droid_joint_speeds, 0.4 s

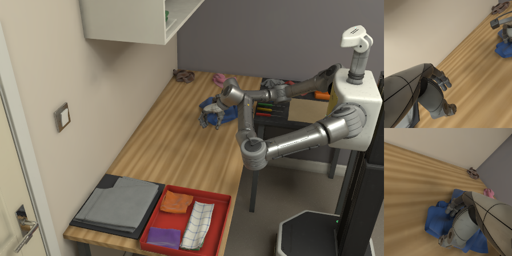R joints 41 37 -37 97 21 -105 87, 694 -301 65, -5 6 -100, 66 -75 -8, 59, tips 12 13 134, 25 88 136, 6 89 135, -11 89 131. L joints 65 39 -57 112 45 -86 63, 669 45 193, 0 0 -100, -96 26 0, 43, tips 14 -21 134, 25 -80 135, 6 -80 135, -11 -81 132. Torso joints 679. Base. Camera 378 1663 1195, 20 -83 -53, -97 -24 0

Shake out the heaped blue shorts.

[-0.06, -0.03, -0.06, -0.08, -0.09, 0.12, 0.02, 0.43, 0.000, 0.000, 0.000, 0.000, 0.000, 0.000, 0.000, 0.000, 0.000, 0.000, 0.000, 0.000, 0.00, 0.00, 0.00, 0.00, 0.00, 0.00, 0.00, 0.58, 0.000, 0.000, 0.000, 0.000, 0.000, 0.000, 0.000, 0.000, 0.000, 0.000, 0.000, 0.000, 0.000, 0.000, 0.000, 0.000]
